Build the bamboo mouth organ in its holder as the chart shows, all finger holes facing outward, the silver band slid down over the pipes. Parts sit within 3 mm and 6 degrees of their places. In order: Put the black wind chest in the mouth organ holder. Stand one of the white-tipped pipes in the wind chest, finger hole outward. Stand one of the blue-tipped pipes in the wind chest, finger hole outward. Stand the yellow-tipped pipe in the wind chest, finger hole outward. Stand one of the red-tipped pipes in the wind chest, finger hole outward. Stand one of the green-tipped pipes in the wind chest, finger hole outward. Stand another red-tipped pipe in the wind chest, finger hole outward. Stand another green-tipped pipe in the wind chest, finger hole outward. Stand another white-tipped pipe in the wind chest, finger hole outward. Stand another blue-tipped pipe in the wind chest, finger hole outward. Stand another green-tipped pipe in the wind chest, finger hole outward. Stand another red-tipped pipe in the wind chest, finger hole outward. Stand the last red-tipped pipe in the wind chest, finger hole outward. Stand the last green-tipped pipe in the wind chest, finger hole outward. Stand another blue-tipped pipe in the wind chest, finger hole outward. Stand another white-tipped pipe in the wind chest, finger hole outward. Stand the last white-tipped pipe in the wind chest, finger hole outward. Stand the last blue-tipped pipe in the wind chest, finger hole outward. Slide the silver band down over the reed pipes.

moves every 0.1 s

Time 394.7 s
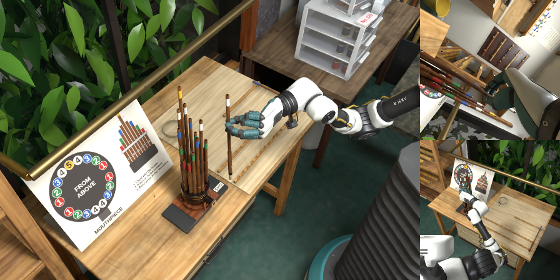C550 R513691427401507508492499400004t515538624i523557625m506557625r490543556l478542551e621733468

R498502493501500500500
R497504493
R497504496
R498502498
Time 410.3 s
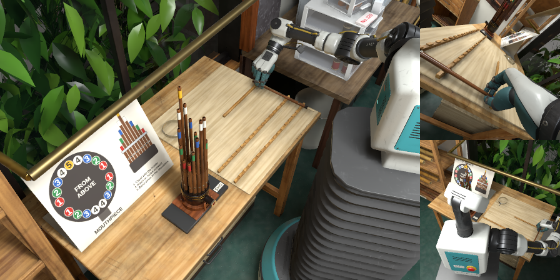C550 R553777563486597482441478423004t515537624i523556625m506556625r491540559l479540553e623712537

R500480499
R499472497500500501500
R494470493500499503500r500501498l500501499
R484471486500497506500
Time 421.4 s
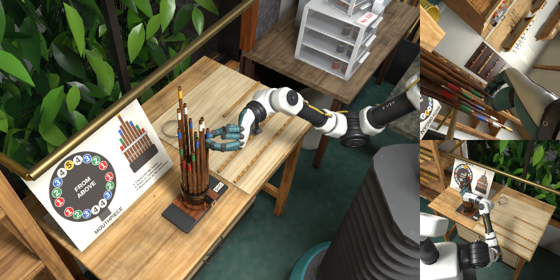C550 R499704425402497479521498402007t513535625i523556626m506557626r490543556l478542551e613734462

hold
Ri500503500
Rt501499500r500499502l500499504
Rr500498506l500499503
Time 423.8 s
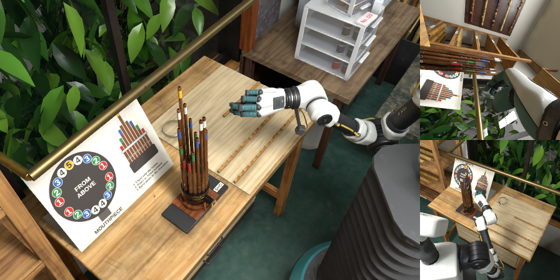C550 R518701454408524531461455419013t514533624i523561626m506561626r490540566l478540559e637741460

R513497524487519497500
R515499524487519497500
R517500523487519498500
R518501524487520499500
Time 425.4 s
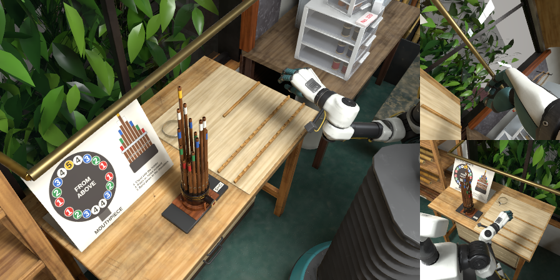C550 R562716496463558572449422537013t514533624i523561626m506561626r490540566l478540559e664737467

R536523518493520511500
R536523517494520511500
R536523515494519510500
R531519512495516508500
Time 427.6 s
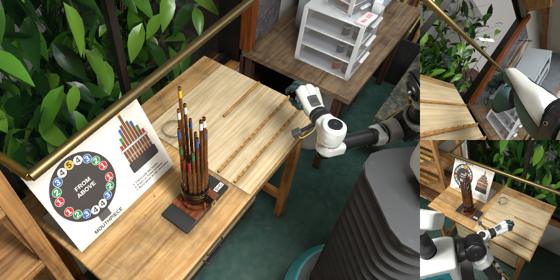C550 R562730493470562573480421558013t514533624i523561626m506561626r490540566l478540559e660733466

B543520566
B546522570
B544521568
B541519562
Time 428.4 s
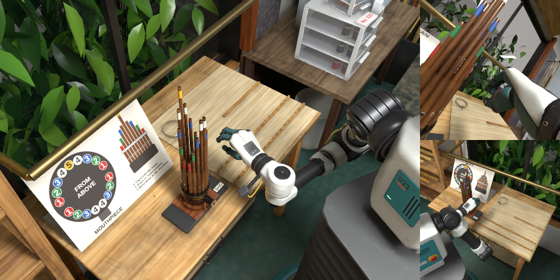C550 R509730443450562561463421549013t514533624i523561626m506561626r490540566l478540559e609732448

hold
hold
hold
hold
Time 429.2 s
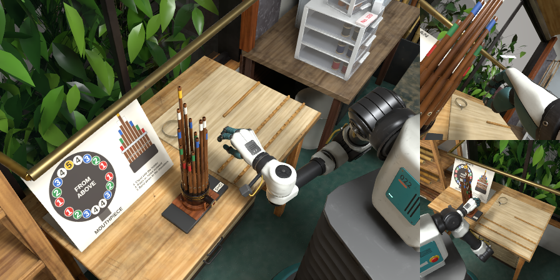C550 R510730444449562560464421550013t514533624i523561626m506561626r490540566l478540559e609733447

R496507504498506507500
R492510505497509511500
R490512504497510513500
R491513502498507510500
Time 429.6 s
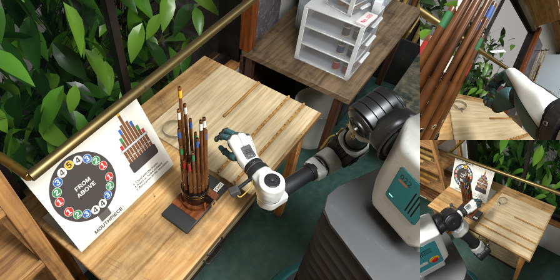C550 R507735447448556565483419556013t514533624i523561626m506561626r490540566l478540559e605735444

R494513500498503505500
R496508499499501502500
R498503498
hold
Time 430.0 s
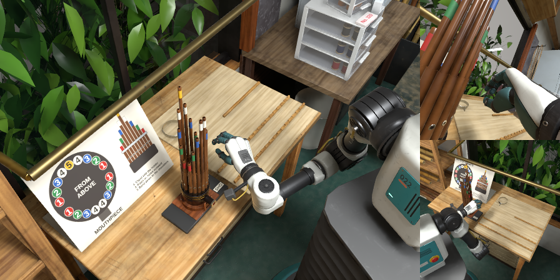C550 R505738447447555565487419558013t514533624i523561626m506561626r490540566l478540559e603737441

R500499499
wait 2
R503506510498501500500
R507514522496503501500
R512522536494504501500
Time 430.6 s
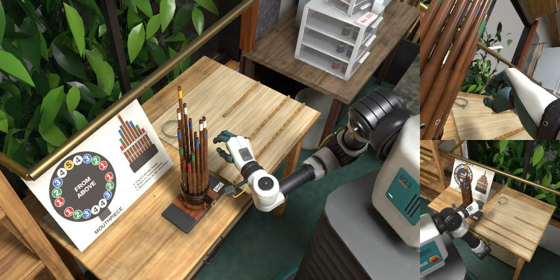C550 R507741452448557564488421560013t514533624i523561626m506561626r490540566l478540559e604734446

R515527546492505501500
R516529552491507501500
R515528554490509501500
R508526555489511500500
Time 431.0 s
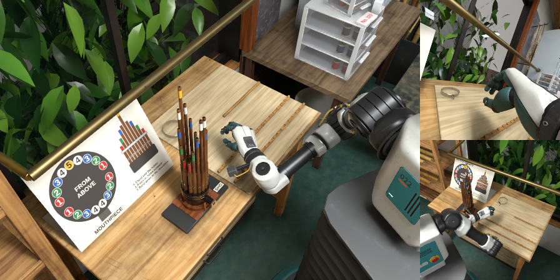C550 R513754473452564560495430571013t514533624i523561626m506561626r490540566l478540559e604722463

R499524554488513500500
R486519548487516500500
R475514541486518500500
R467508534486519499500
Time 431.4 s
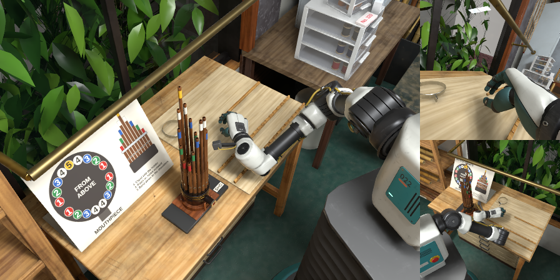C550 R509764494464575556512444582013t514533624i523561626m506561626r490540566l478540559e592713473

R465504530485519499500
R467500527484518500500
R470497523484517501500
R472493517483516502500
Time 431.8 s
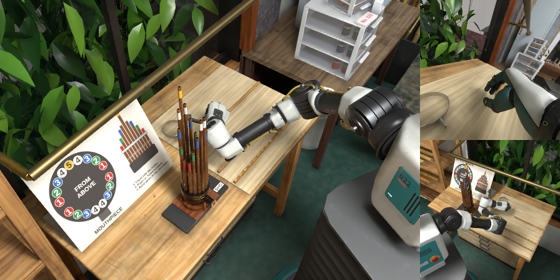C550 R495766506478586546535463586013t514533624i523561626m506561626r490540566l478540559e574711471

R475492509483515503500
R475490495483515503500
R475491481483514504500
R475494468484512504500
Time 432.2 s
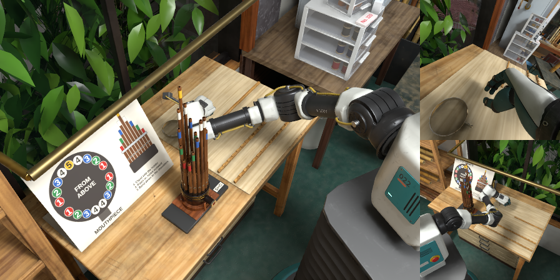C550 R485763505482595526555487583013t514533624i523561626m506561626r490540566l478540559e560710465

R477499465487509504500
R485507476492505503500
R495513492
R500511500
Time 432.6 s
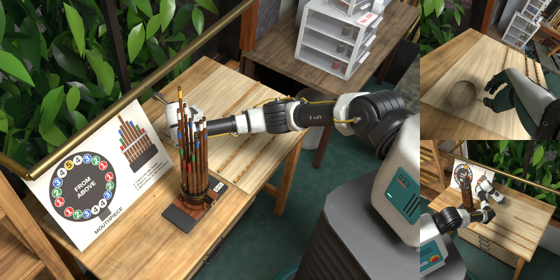C550 R478766495480597516562500578013t514533624i523561626m506561626r490540566l478540559e552714456

R501505500
hold
R501499499
R501498500
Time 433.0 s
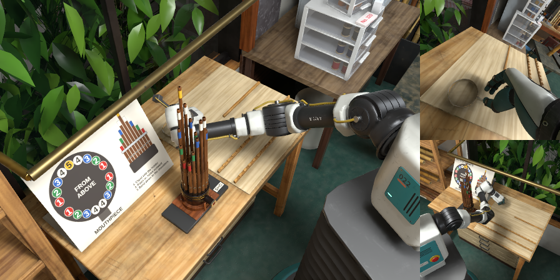C550 R477768495480597516562500579013t514533624i523561626m506561626r490540566l478540559e552715455

hold
hold
hold
R502497500
R503497500
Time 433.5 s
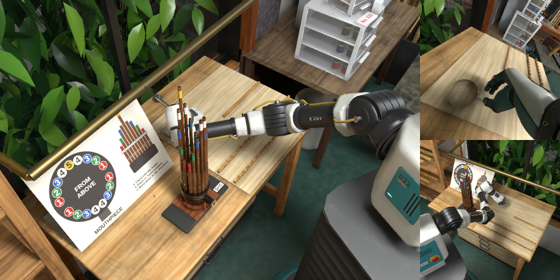C550 R478768495480597516562500579013t514533624i523561626m506561626r490540566l478540559e552715455

hold
hold
hold
R498504497500501500500t501498500i500503500m501503500
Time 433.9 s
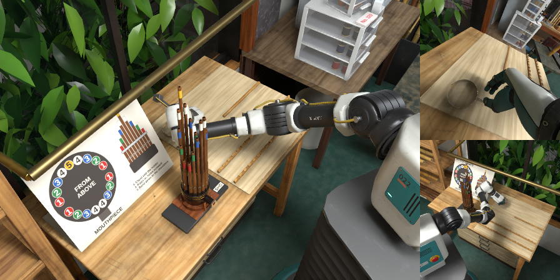C550 R478768495480597516562500578013t514533624i523561626m506561626r490540566l478540559e552715455

R496511496
R496514496500501500500
R497514497t500499500
R498512498
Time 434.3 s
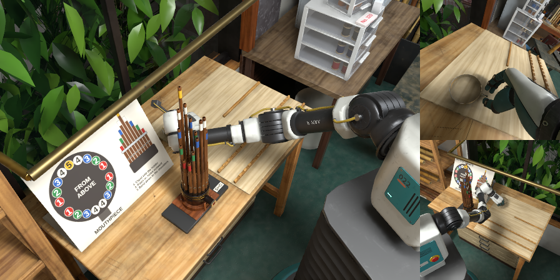C550 R476775494480597516563500578018t515531624i523564626m507564626r490540566l478540559e548717449

R500510499
R501506500
R501502500
R501499500
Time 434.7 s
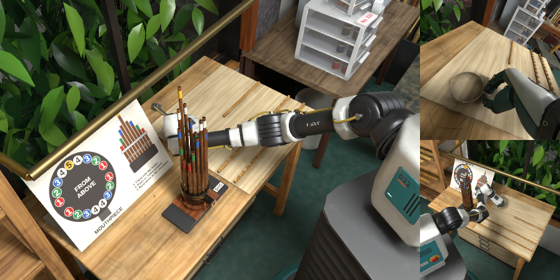C550 R475778494480597516563500578018t515531624i523564626m507564626r490540566l478540559e547718446

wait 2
Rt500505500i500495500m500495500
hold
Rt500505500i500494500m500494500
Rt500504500i500494500m500494500
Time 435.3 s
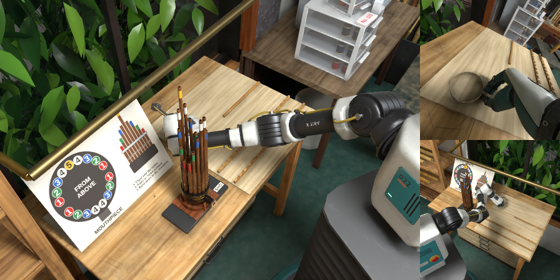C550 R475778494480597516563500578009t515535624i523559626m507559625r490540566l478540559e547718446

Rt500504500i500494500m500494500
Rt500504500i500494500m499494500
Ri500495500m499495500
Rt500506498i499497498m499497498
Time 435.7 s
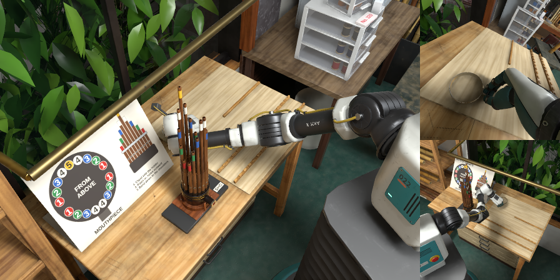C550 R475777494480597516563500578002t515537625i524554626m506554626r490540566l478540559e547718446

Rt501513495i499494497m500495497r500500497l501500498
Rt502519492i498493496m500494495
Rt501512496i499495498m500496498r500500497l501500497
Rr500500497
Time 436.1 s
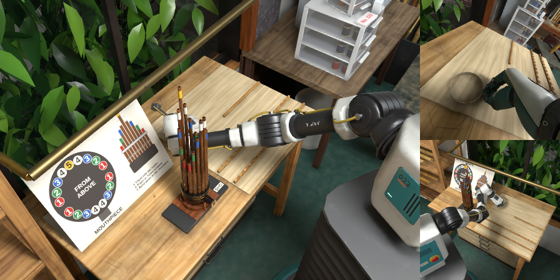C550 R475778494480597516563500578000t515539624i524553625m507553625r490540563l479540557e547718446

R501492499m499495498r500500497l500500498
R501481499r500500497l500500498
R502473502501501500500
R503471506502501500500t501511496i498493497r500501497l500501498
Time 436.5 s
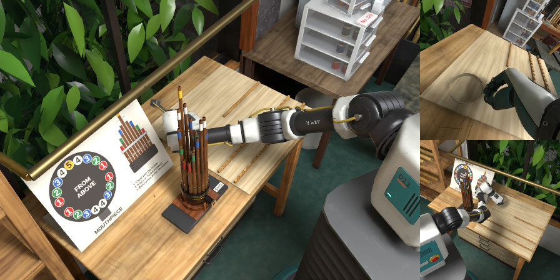C550 R475773494480597516563500578000t515539624i524554626m506554625r491540560l479540555e548716449

R503472514503500501500t501510496i498494497l500501498
R503474525505499501500l500501498
R503477529506499500500r499501499l500501498
R502484523505500500500
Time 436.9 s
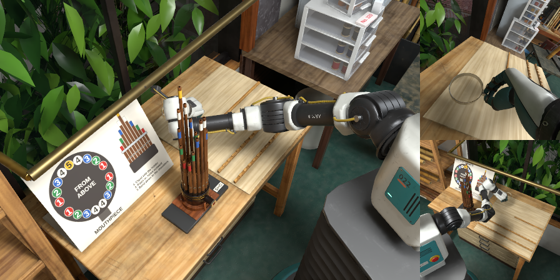C550 R476762504479595523563495578000t515539624i523553625m506553625r490541557l478541552e550712456

R501489514503500501500
Ri499494498r500501499
R501496500501500500500
hold
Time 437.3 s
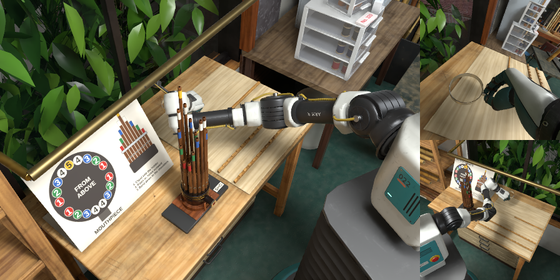C550 R476759508479594525563494577000t515539624i523553625m506553625r490542557l478542552e549710457

R502498499
B498500501
B490501502
B480502504
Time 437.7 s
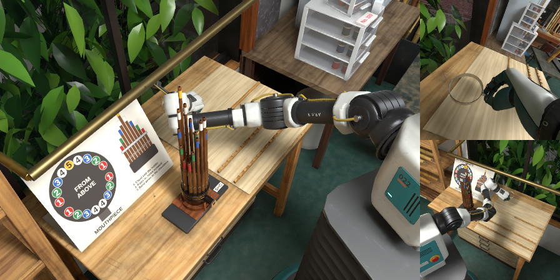C550 R476760508480594526563493578000t515539624i523553625m506553625r490542556l478542551e551710458

B469504506
B459505509
B451505510
B444505512
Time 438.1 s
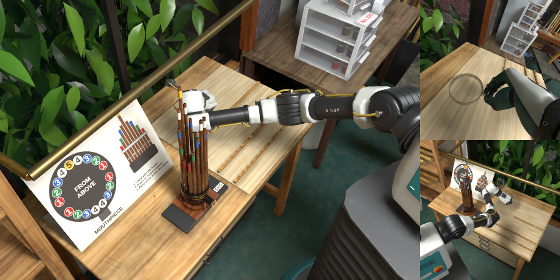C550 R490759510479594525561493579000t515539624i523553625m506553625r490542556l478542551e565710463

B439506513
B435507514
B433507514
R502497499 B433507514
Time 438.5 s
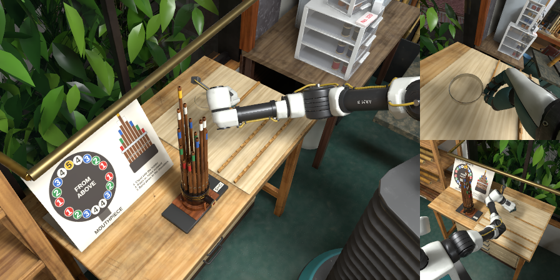C550 R510759514478594524558493581000t515539624i523553625m506553625r490542556l478542551e587710469

B434507514
B437506513
B443505512
B450505511
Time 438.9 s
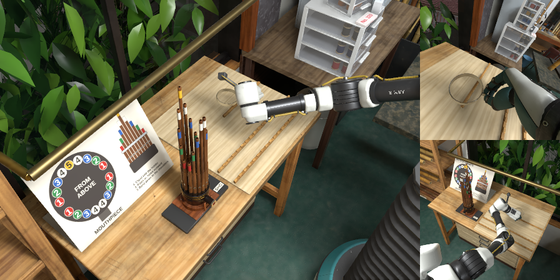C550 R530759520476594523554493584000t515539624i523553625m506553625r490542556l478542551e608711477

B458505509
B467504507
B477503505
B488501502
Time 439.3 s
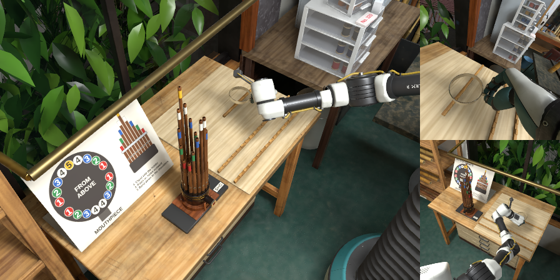C550 R541759523476594522552493585000t515539624i523553625m506553625r490542556l478542551e619711482

hold
hold
hold
hold
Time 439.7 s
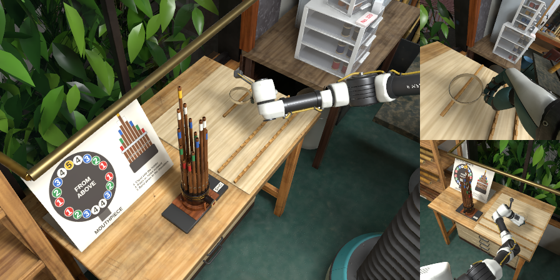C550 R541760523476594522552493585000t515539624i523553625m506553625r490542556l478542551e620711482

hold
hold
hold
hold
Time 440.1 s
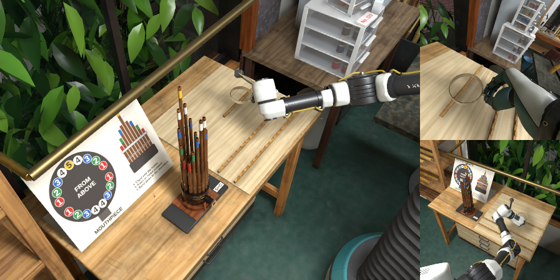C550 R541759523476594523552493585000t515539624i523553625m506553625r490542556l478542551e621711483

hold
R495488493499497499500
R488477487498493498500
R480465480498490498500
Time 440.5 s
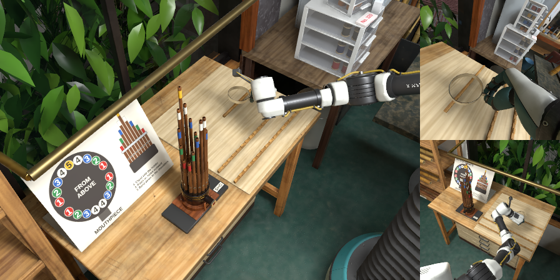C550 R538755521476595520548493587000t515539624i523553625m506553625r490542556l478542551e619709482

R475458474497487497500
R474452470497485497500
R474448469497484498500
R477447470498483498500
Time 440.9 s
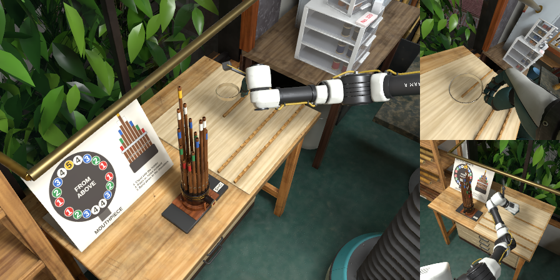C550 R527737509477597511529496596000t515539624i523553625m506553625r490542556l478542551e612705477

R479446469498483498500
R482445469498483499500
R484445469499482500500
R486444469499481500500
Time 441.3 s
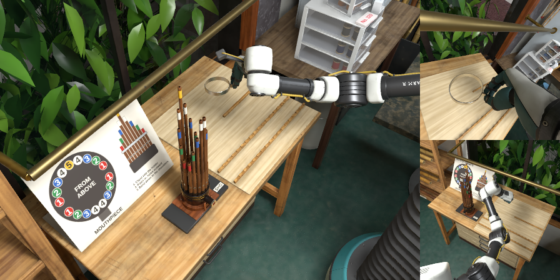C550 R519714495478597503503498600000t515539624i523553625m506553625r490542556l478542551e604700469

R488444468500482500500
R491444468500482500500
R492443467500481500500
R494442467501480501500
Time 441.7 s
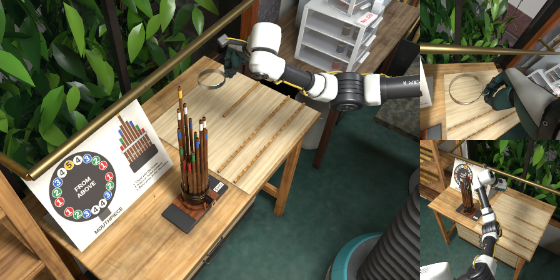C550 R514691482478598497476498597000t515539624i523553625m506553625r490542556l478542551e596691459

R496444466502480501500t500510497m500494497r500501499
R498445465502481501500
R499445462502481501500
R500449459501483502500
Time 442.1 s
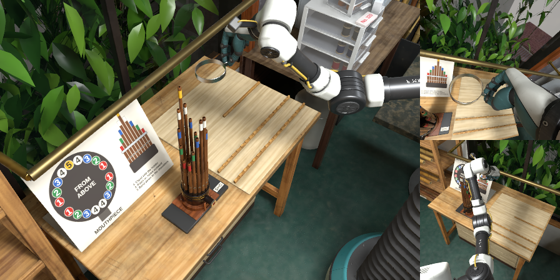C550 R512668467479598493450495586000t515538624i523553625m507553625r490543556l478542551e590680445

R499453456500485502500
R493462453498489503500
R484473454496493505500
R475488462496497506500
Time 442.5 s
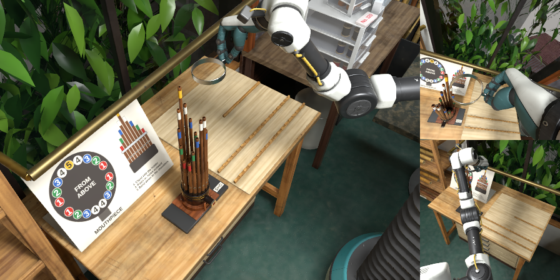C550 R508652447476596487436495577000t515538624i523553625m507553625r490543556l478542551e589667431

R472499471496500505500t500512496
R478505480497501504500t501513495i499494498
R487504486t501515494i499493497m499493496
R495502492t501516494i498492497
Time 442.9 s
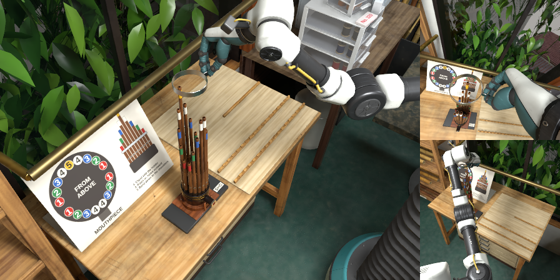C550 R498653438472595484436494577000t515539624i524553625m507553625r490543556l478542551e589661425

R499500495t500510497i499494498m499495497
R500499497
hold
R502498500t501511496i498495498
